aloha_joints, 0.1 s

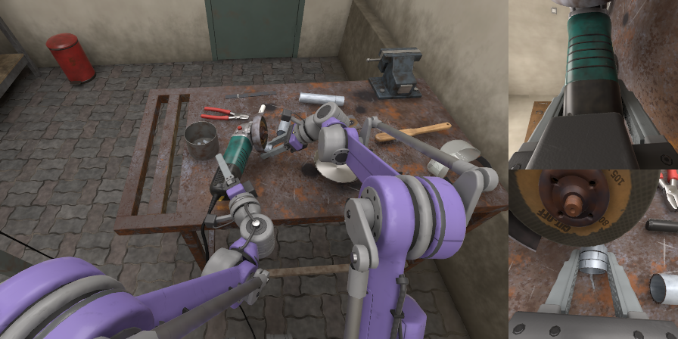R joints 6 32 114 46 75 95, 586 -82 15, 23 66 -72, 94 -34 -2, 35. L joints -35 13 145 -84 52 12, 470 45 91, 93 30 -21, -12 -28 -95, 59. Torso joints 279. Camera 32 -5 665, 59 -4 -80, -7 -100 0
[-0.604, 0.226, 2.530, -1.474, 0.915, 0.216, 0.74, 0.110, 0.567, 1.995, 0.797, 1.317, 1.656, 0.44, 0.279]

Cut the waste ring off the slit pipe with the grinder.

[-0.581, 0.152, 2.462, -1.357, 0.858, 0.288, 0.63, 0.109, 0.571, 2.002, 0.792, 1.314, 1.657, 0.01, 0.280]
